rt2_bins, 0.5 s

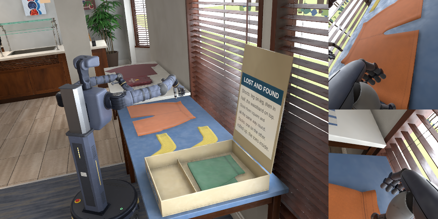R 724 -446 77, 0 0 -100, 98 -20 0, 56, tips 15 12 124, 21 82 125, 4 83 125, -12 83 122, -28 85 109. L 594 -32 78, 0 0 -100, 27 96 0, 55, tips 15 -12 124, 21 -82 125, 4 -82 125, -12 -83 122, -28 -85 109. Base. Camera -1559 -1174 938, 87 33 -38, 32 -94 -9

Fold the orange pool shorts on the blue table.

0 136 130 97 128 128 128 107 128 128 128 128 128 128 128 128 128 128 128 128 128 128 128 131 131 97 128 128 128 108 128 128 128 128 128 128 128 128 128 128 128 128 128 128 128 128 128 128
